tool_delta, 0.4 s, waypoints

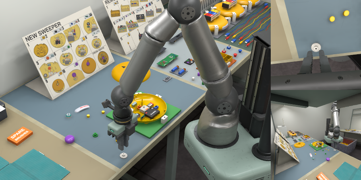R -40 1055 1143, 0 100 0, 65 0 76, 15. Base. Camera 1112, 0 58 82, 100 0 0

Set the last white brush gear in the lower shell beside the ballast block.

R500500515500500499508 B500500500
